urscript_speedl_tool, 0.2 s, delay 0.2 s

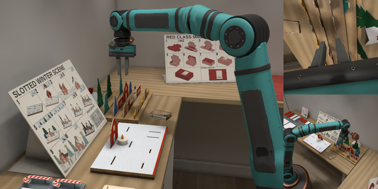R -83 363 1333, 0 100 -1, -98 0 20, 22. Base. Camera 548, 0 33 94, 100 0 0

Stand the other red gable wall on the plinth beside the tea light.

speedl(in_tool([-0.155, 0.026, 0.088, 0.00, 0.00, 0.00]), a=5)
rq_move(204)
set_base([0.000, 0.000, 0.00])
